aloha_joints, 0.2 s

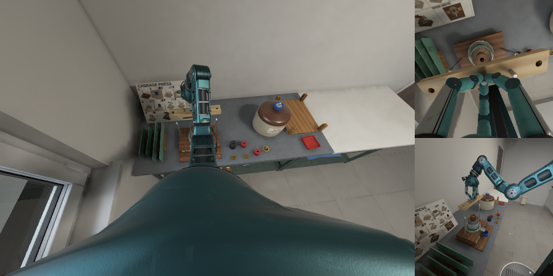R joints 4 42 91 26 -102 141, 607 1 353, 3 -8 -100, -70 -72 4, 4, tips 0 -10 152, 9 5 153, -9 5 152. Torso joints 835. Base. Camera 98 -8 913, 49 -6 -87, -11 -99 0
[0.068, 0.726, 1.580, 0.459, -1.772, 2.463, 0.03, 0.000, -0.010, 0.152, 0.009, 0.005, 0.153, -0.009, 0.005, 0.152, 0.835, 0.000, 0.000, 0.000]

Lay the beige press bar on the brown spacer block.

[0.068, 0.713, 1.574, 0.458, -1.756, 2.455, 0.00, 0.000, 0.002, 0.146, -0.006, -0.007, 0.142, 0.006, -0.005, 0.142, 0.835, 0.000, 0.000, 0.000]
